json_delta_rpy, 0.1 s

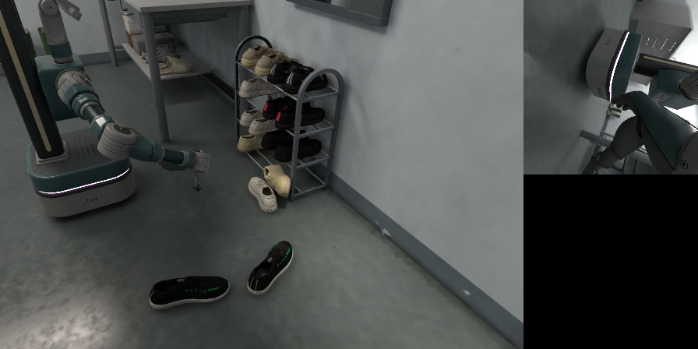R 363 -299 217, 32 82 -48, -93 37 0, 96, tips 15 -14 122, 21 108 123, 4 108 124, -13 109 121, -28 106 101. Base. Camera 26 -1590 1057, 42 71 -57, 87 -50 2

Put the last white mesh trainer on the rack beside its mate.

{"base": {"forward": 6.9, "left": -14.6, "turn_left": 0.5}}
